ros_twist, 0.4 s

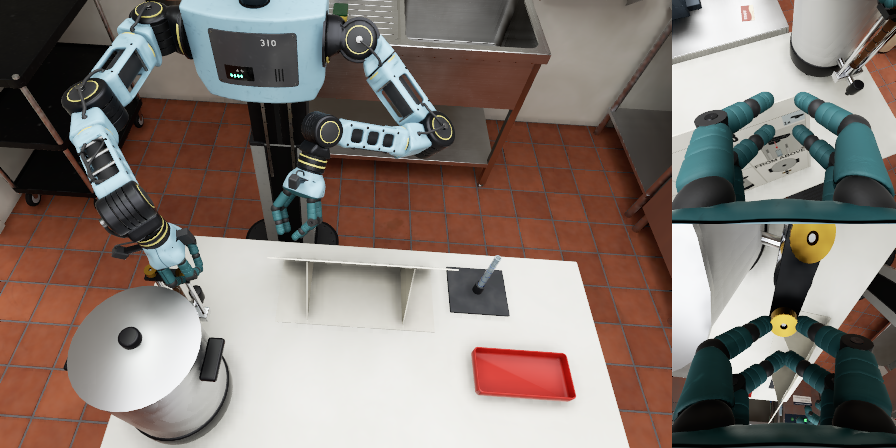R 592 -74 1200, -5 20 -98, -97 -25 0, 17, tips 19 -17 130, 19 17 131, -19 6 127, -19 -4 127. L 485 119 1200, 67 -24 -70, -34 -94 0, 17, tips 19 17 131, 19 -17 131, -19 -17 131, -19 17 131. Base. Camera 1004 223 1984, -57 -1 -82, -6 100 3

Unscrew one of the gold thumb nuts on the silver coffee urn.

right_twist: {linear: {x: 0.018, y: -0.002, z: 0.023}, angular: {x: 0.00, y: 0.00, z: -1.05}}
right_gripper: {position: 0.028}
right_thumb: {thumb_x: 0.000, thumb_y: -0.060, thumb_z: 0.018}
right_index: {index_x: 0.000, index_y: 0.086, index_z: 0.037}
right_middle: {middle_x: 0.000, middle_y: 0.062, middle_z: 0.028}
right_ring: {ring_x: 0.000, ring_y: -0.063, ring_z: 0.028}
left_twist: {linear: {x: 0.000, y: -0.001, z: 0.000}, angular: {x: 0.00, y: 0.00, z: 0.00}}
left_gripper: {position: 0.018}
left_thumb: {thumb_x: 0.000, thumb_y: 0.000, thumb_z: 0.000}
left_index: {index_x: 0.000, index_y: 0.000, index_z: 0.000}
left_middle: {middle_x: 0.000, middle_y: 0.000, middle_z: 0.000}
left_ring: {ring_x: 0.000, ring_y: 0.000, ring_z: 0.000}
cmd_vel: {linear: {x: 0.000, y: 0.000}, angular: {z: 0.000}}
